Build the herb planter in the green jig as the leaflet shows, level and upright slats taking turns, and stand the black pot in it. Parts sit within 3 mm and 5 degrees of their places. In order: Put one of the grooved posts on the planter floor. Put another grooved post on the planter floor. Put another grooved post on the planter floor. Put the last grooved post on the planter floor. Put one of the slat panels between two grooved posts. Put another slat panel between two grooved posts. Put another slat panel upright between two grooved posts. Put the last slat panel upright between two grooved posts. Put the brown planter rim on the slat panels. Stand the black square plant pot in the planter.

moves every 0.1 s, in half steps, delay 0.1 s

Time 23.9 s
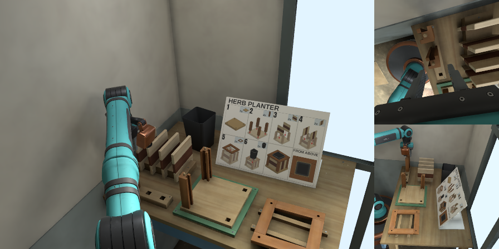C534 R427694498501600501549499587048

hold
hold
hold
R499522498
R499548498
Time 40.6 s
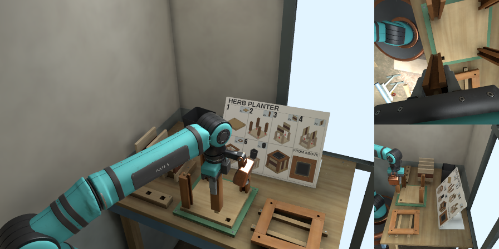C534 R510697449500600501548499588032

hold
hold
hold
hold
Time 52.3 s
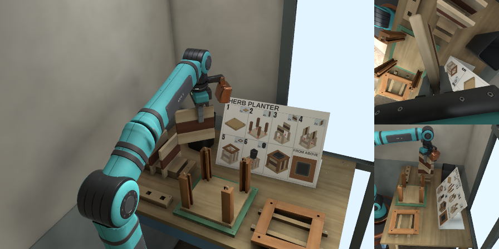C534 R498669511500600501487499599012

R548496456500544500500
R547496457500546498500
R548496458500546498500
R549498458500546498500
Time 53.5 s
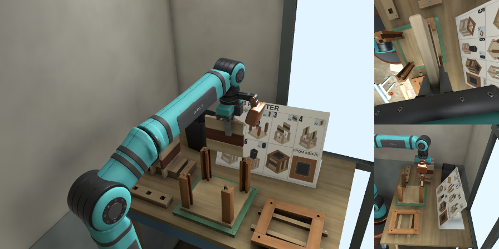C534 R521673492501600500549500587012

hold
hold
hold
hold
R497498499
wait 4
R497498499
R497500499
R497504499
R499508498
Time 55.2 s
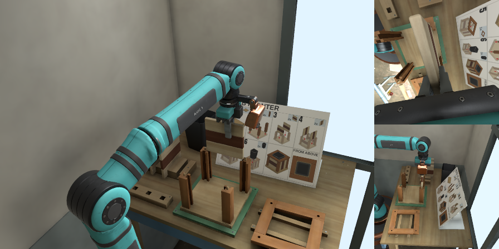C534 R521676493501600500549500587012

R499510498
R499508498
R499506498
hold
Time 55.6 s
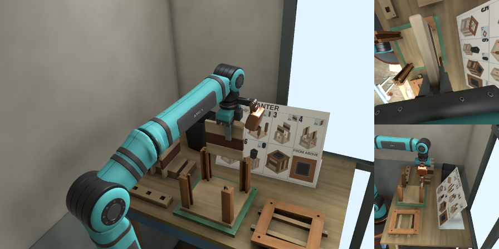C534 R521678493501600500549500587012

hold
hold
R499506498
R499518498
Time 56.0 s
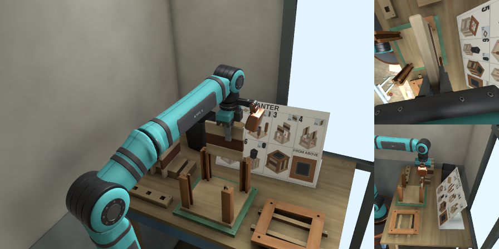C534 R521679493501600500549500587012

R499542498
R497564499
R497582499
R497590499
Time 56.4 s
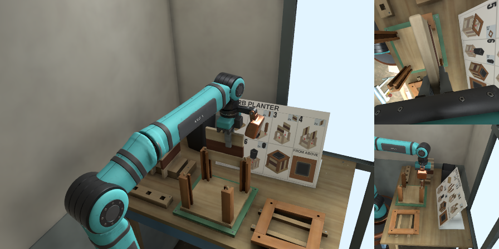C534 R521690493501600500549500587012

R499594498
R500592496
R500580496
R498564497
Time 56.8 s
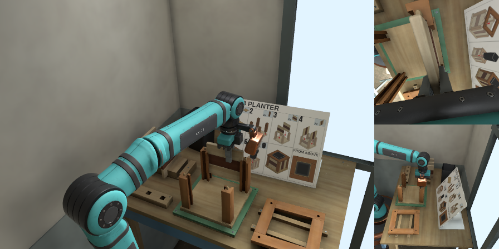C534 R521707493501600500549500587012

R499542498
R499524498
R499508498
hold
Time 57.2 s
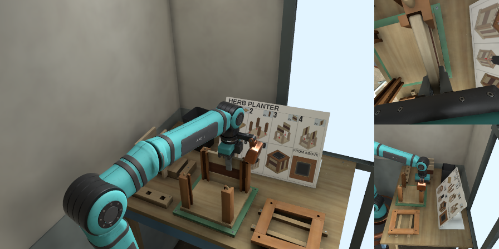C534 R521713493500600500549500587012

hold
R499498498500500500500
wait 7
R499498498500500500521
hold
hold
hold
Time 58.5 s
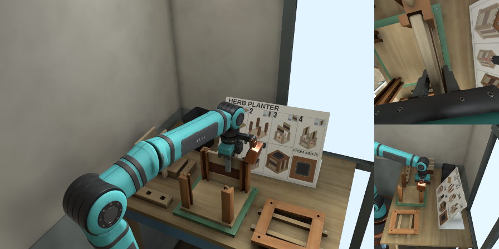C534 R521713492500600500549500587033

R499494498
R497478499
R498458501
R497430499
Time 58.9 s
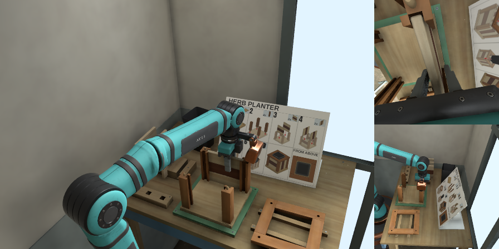C534 R521710493500600500549500587033

R494412501
R479410512502492499500
R462426526500482500500
R449454537500470500500
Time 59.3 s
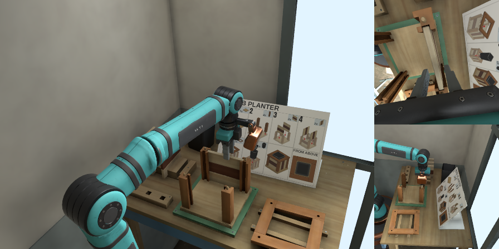C534 R518695495501600501545499589033

R446478540500462500500
R447494539500458500500
R445498537500458500500
R446498536501458502500
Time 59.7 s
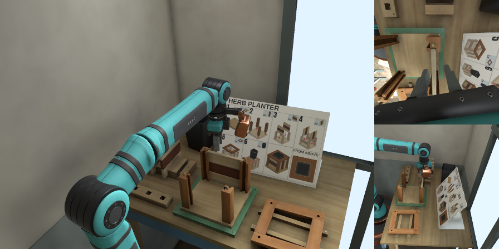C534 R509692502501600500521500598033

R446498536500456502500
R449498536500456502500
R449498538500456500500
R448498538502458500500
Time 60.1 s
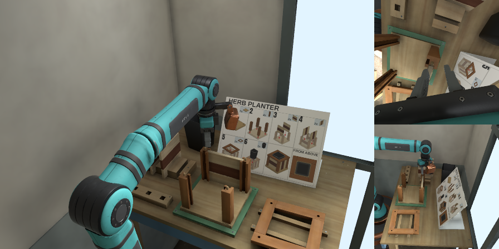C534 R500692509501600500494500600033

R448498537502458500500
R447498537502458500500
R448498537500456502500
R448498538499456502500
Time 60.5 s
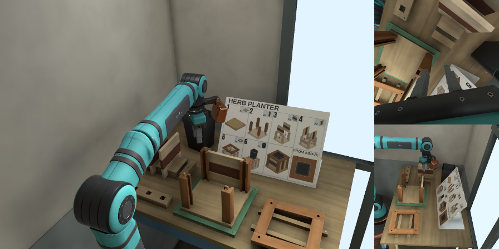C534 R490692516501600501467500595033

R446498539499456502500
R445498537502458501500
R446496535502458501500
R448496536502458501500
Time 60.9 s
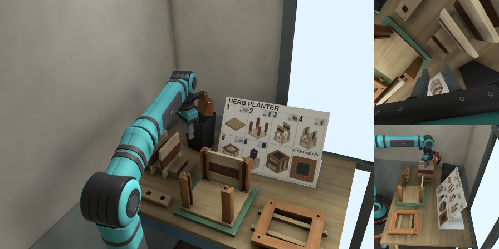C534 R481692523501600500443500582033

R449498538500458500500
R449502538500458500500
R448506536500458500500
R448516535501458501500
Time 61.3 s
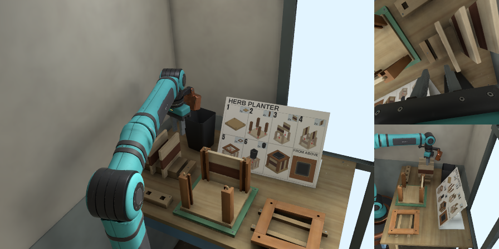C534 R471693530501600500423501564033

R450528534501462502500
R466536525501474502500
R480536513
R494522501
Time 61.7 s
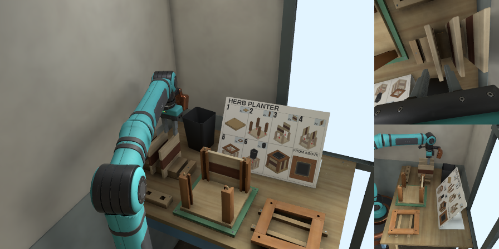C534 R464699536500600500413500549033

hold
hold
R501498497500500500500
hold
hold
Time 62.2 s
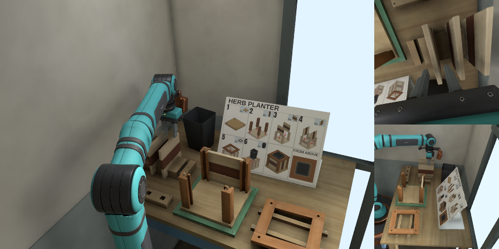C534 R464700536500600501413500549033

hold
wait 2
R502518495
R501540493
R501570493
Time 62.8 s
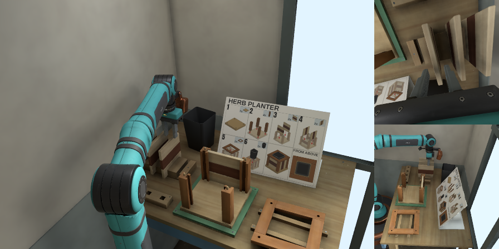C534 R465703535500600500413500549033

R500582496
R501574497
R501550497
R501524497
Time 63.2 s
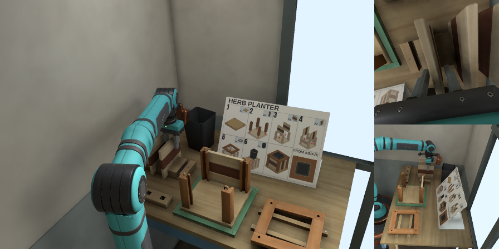C534 R465717535500600500413500549033

hold
hold
R499498498500500500466
hold
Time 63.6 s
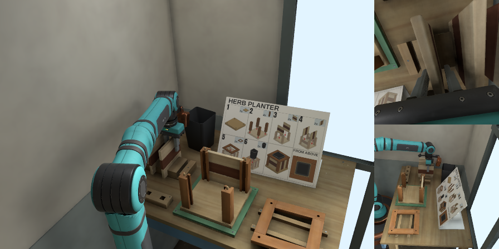C534 R465718535500600500413500549027

hold
hold
R501494497
R501484497
R500468496
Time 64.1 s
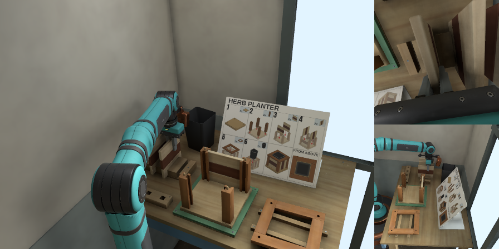C534 R465717535500600500413500549012

R500444496
R500422496
R502400495
R504384491
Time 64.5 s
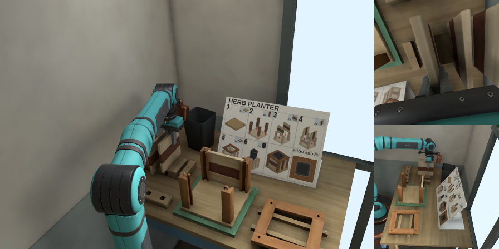C534 R465705535500600500413500549012

R506376483
R511376471500504500500
R518384458500516500500
R523394448500528500500
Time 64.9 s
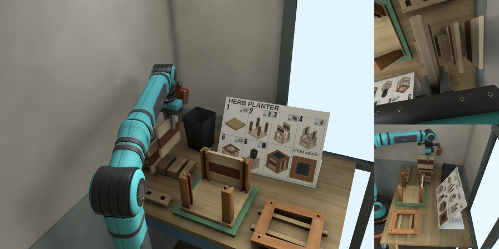C534 R467684531500600501414500552012

R526414442500538500500
R528430438500544500500
R529444432500546500500
R531454430500546500500
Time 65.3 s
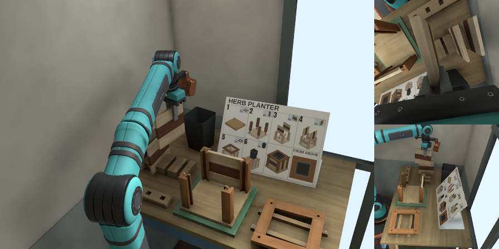C534 R472670520500600501431499572012

R534462424500546500500
R536468423498546499500
R536478420498544499500
R536484419498544499500
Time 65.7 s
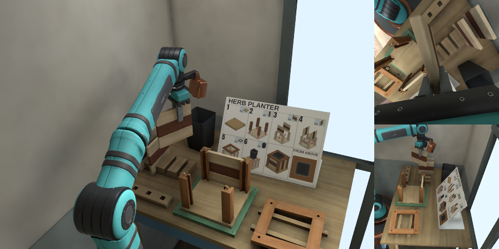C534 R478665507500600501454499589012

R535492419500546500500
R535494419500546500500
R535496417500546500500
R537496417498546499500
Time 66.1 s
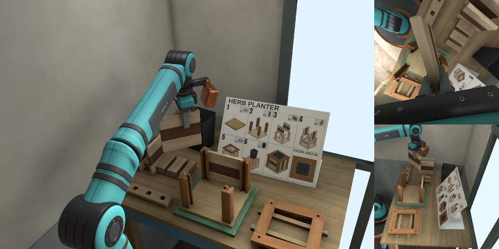C534 R485664492500600501481499598012

R536498417498546498500
R536498420498546498500
R535498417500546498500
R537498417500546500500
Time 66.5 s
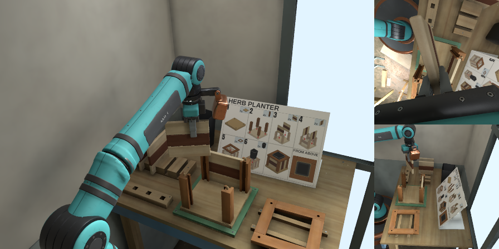C534 R491664478501600501510499599012

R538498418500544500500
R539502420498544500500
R536516423498542499500
R533534426497540499500
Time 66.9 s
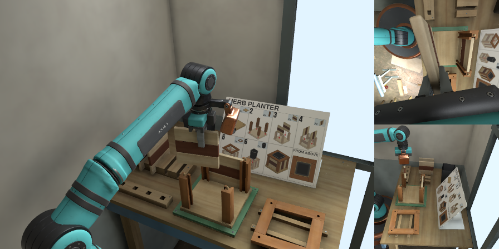C534 R498665463500600501538499593012

R523546450499526498500
R512544474499514498500
R503530494
hold
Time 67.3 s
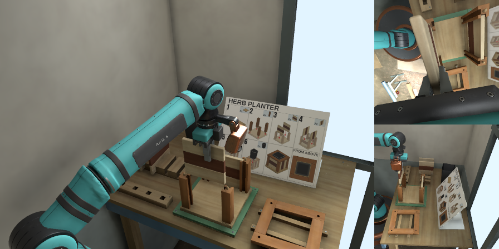C534 R501672457501600500549499587012

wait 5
R497498499
hold
hold
hold
hold
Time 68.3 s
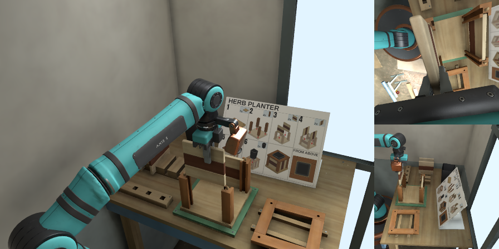C534 R501673457501600500549499587012

R498500501
R498502501
R498506501
R497508499
R497510499
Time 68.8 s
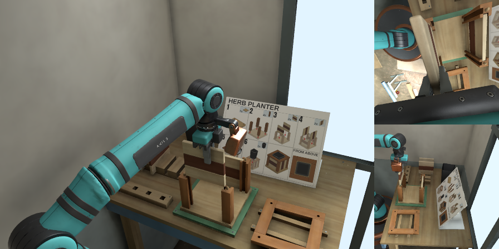C534 R501674457501600500549499587012

R499512498
R499512498
R499512498
R499510498
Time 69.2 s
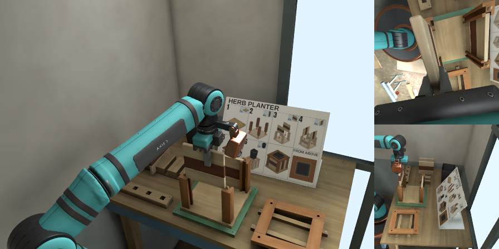C534 R501677457501600500549499587012

R499510498
R499508498
hold
hold
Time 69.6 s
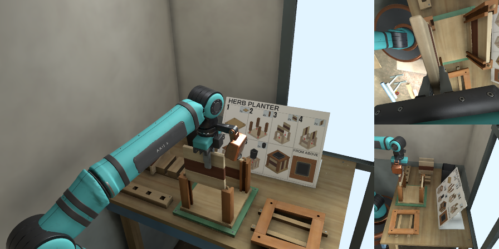C534 R501679457501600500549499587012

hold
R498506501
R498520501
R497542499
R499562498
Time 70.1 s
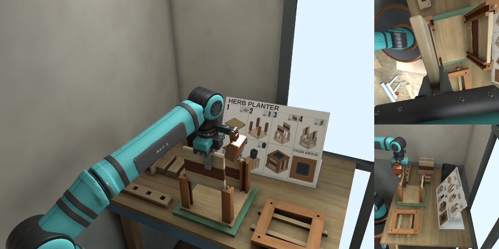C534 R501681457501600500549499587012

R499582498
R499592498
R499596498
R500592500
